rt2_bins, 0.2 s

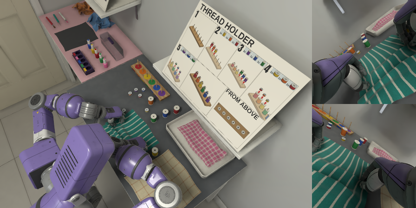R 482 49 14, 4 0 -100, 99 -11 4, 0, tips 16 41 123, 21 55 125, 4 56 124, -13 53 122. L 485 233 15, 4 0 -100, -99 11 -4, 19, tips 15 -29 124, 21 -63 125, 4 -64 126, -13 -64 122. Base. Camera 274 -368 1081, 34 45 -83, 79 -61 0

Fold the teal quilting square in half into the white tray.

0 128 128 130 128 128 128 255 128 128 128 128 128 128 128 128 128 128 127 128 128 129 129 128 128 128 181 128 129 128 128 126 128 128 127 128 128 127 128 128 128 128
